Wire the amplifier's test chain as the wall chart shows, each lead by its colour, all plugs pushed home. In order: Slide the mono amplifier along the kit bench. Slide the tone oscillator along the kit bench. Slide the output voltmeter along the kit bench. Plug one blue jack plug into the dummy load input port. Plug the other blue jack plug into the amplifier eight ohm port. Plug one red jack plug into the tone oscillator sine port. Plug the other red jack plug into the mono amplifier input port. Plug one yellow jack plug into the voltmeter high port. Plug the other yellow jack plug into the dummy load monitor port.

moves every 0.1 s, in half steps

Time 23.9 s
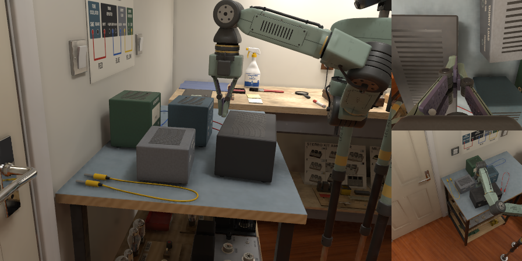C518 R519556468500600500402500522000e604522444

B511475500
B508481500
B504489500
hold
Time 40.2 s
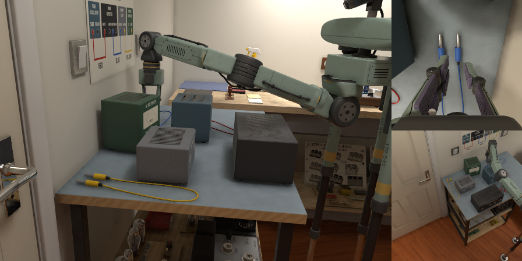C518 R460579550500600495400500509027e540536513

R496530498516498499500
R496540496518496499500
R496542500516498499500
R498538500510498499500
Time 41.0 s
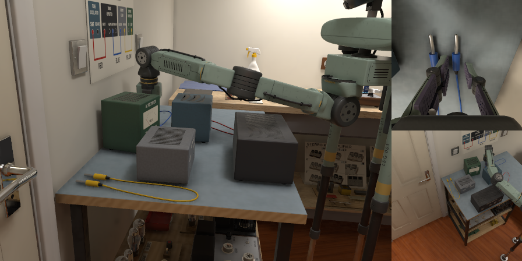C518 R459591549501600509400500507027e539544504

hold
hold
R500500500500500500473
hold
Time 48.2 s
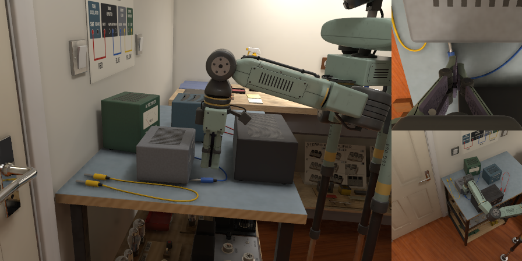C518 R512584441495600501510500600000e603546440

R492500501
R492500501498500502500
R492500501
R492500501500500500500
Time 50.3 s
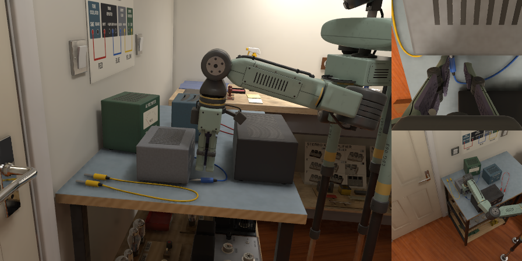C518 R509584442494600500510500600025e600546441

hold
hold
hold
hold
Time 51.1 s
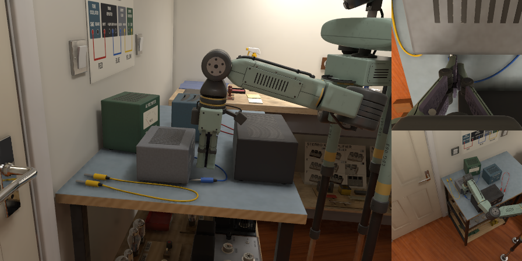C518 R510584441495600500509500600000e601546440

R517498487500492500500
R517498489500492500500
R509498493
hold
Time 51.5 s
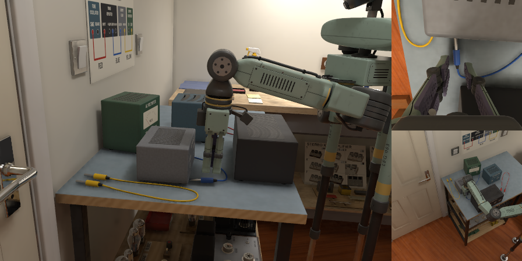C518 R513584439495600500503500600027e603546440

hold
R500500500
R500502498
R500512500500496496500
R500522500501494494500
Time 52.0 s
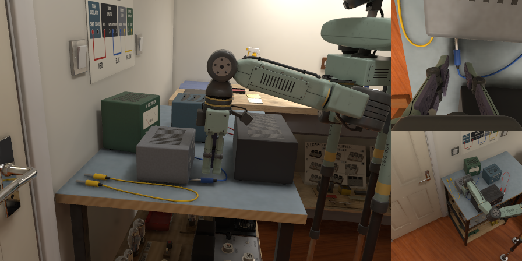C518 R513585439496600500502500600027e603546440

R498528500501494494500e490506501
R500530500500494494500e494504500
R500526502
R500522502
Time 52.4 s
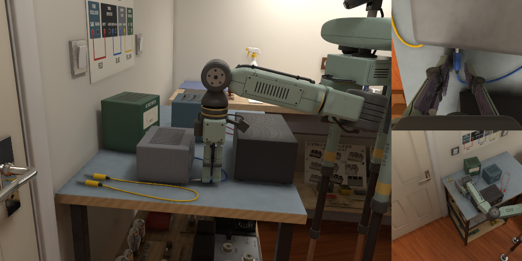C518 R513591439500600500498500600027e601547440

R500516500
R500510500
R500504500500498500500
hold
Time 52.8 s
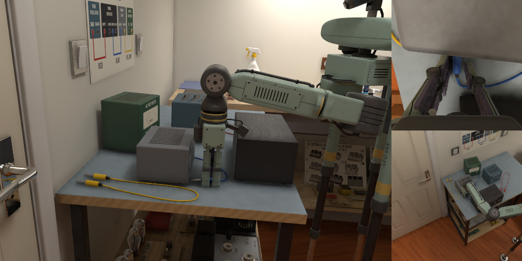C518 R513593439500600500498500600027e602549439

R500500500500500500473
hold
hold
hold
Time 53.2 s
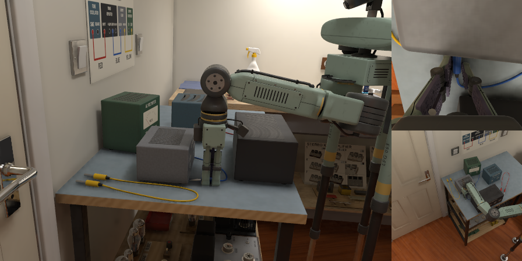C518 R513593439500600500498500600013e602549439

hold
hold
hold
hold
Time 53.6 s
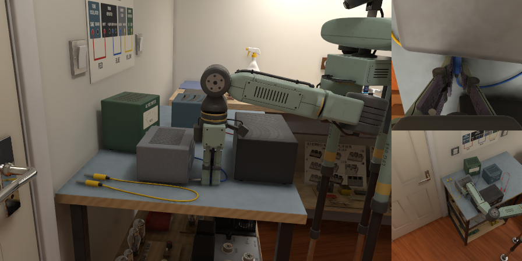C518 R513593439500600500498500600012e602549439

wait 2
R506490503500504500500
R510480505500510500500
R515470507500512500500
R515466509502512500500
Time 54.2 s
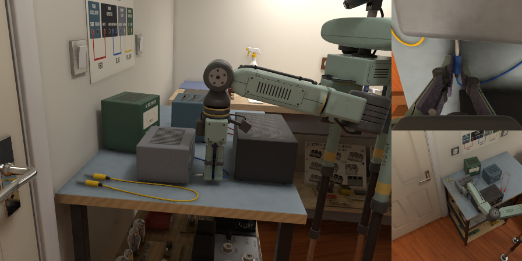C518 R515589440500600500504500600012e603547439

R511472507502510500500
R506480503500506500500e506482503
Re502490502
R500496500
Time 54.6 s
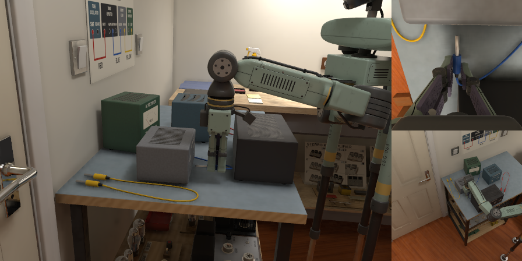C518 R516585441500600500509500600012e604545440

hold
hold
hold
R496500500
R492502501500500498500
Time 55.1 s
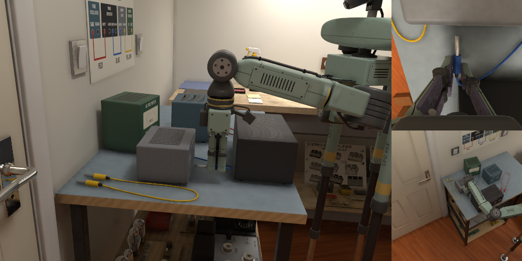C518 R516585441500600500508500600012e604545440

R490502503
R488500503
R490500501
R490500501
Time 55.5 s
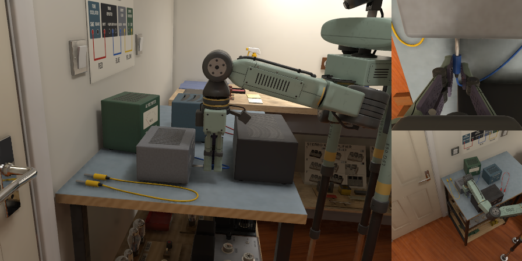C518 R514585441501600500508500600012e601545440

R490500501
R488500501
R490500501
R490500501
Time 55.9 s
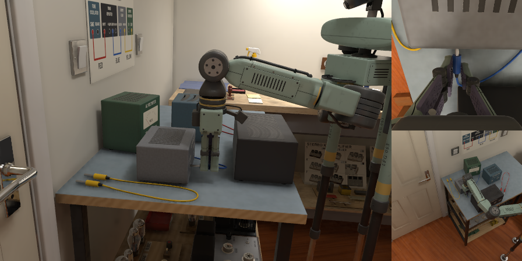C518 R512585441501600500508500600012e599545441

R488500501
R488500501
hold
hold
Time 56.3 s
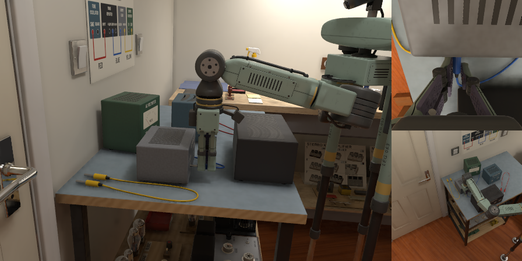C518 R510585442501600500508500600012e597545442

hold
R496500500500500504500
R492500501500502506500
R474500502500504504500
R460500501500506502500e467496513
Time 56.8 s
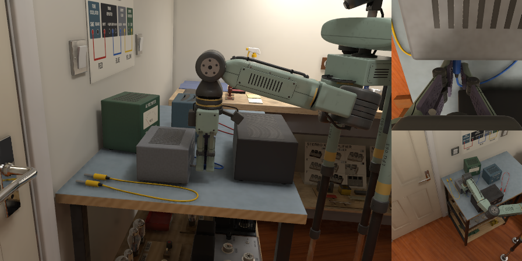C518 R508585441500600501510499600012e596546442

R462500503e471492512
R472500504
hold
R488500501
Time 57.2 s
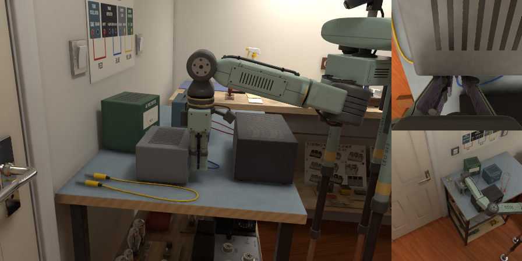C518 R505585442501600500511500599012e592544443

hold
hold
R494500502
R498500502499500506512
R500500502
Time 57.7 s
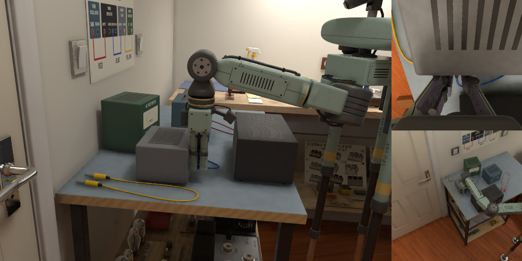C518 R505585442500600500511500599012e593545443

hold
hold
hold
hold
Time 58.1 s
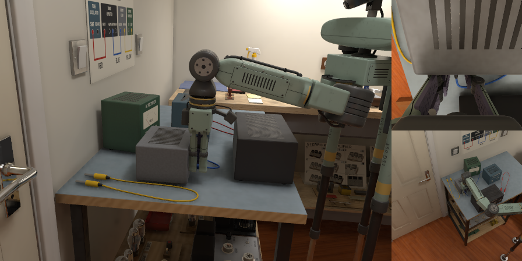C518 R505585442498600500511500599025e594545443

hold
hold
R506484498500504500510
R512466497500510500500
R518446499500522500500
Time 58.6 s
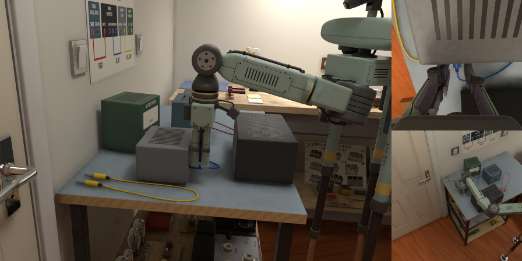C518 R507580441498600500516500599025e595543443

R520430504500534500500
R514420523500546500500e499462512
R502424546502552500500e488460519
R486434573502556500500
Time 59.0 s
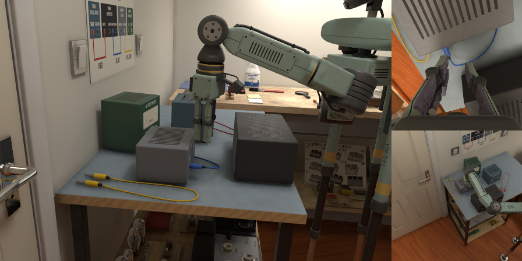C518 R509564448498600501549500587032e595536445

R473448591500554500500
R466460601500552500500
R462466601500550500500e447482535
R462470599502548500500e445480539
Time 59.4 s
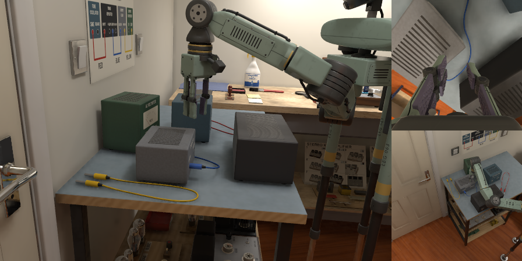C518 R501555469498600502578500562035e585533451

R458468604502548500500e440482545
R456472600500548500500e438484551
R454472600500550502500e435486558
R452476598502550502500e435490562
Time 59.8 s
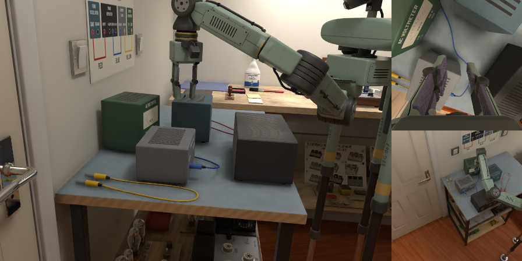C518 R492549491499600503595500530035e571529462

R450478598502550500500e434490572
R446486599500552500500e434490580
R444496597500552502500e439492583
R440506597502554502500e441498589
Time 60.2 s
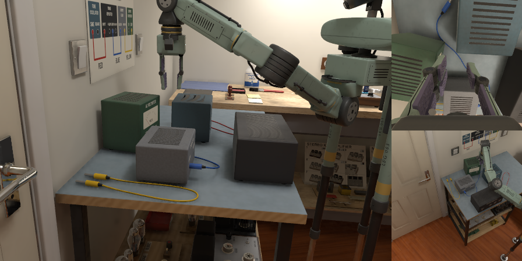C518 R482547510501600504600499496035e557527480

R442520593502554502500e445508589
R447542589500554502500e452522574
R458564580500550502500e460532551
R476584568500546500500e474542520
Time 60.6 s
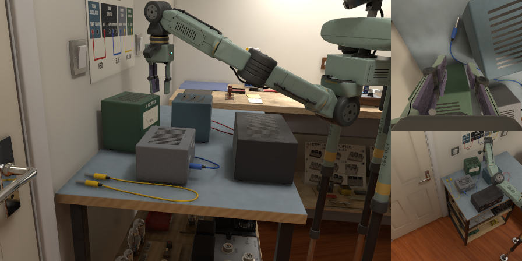C518 R471557530503600503589499455035e546531496

R491592555502542502500e481548494
R501592542502536502500e488550479
R506580528502528500500e494544478
R508562519500520500500
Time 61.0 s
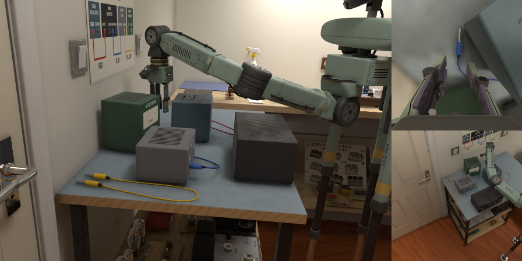C518 R471575539504600503575499434035e543540494

R505542512500514500500
R502518504
R502504500502502500500
hold
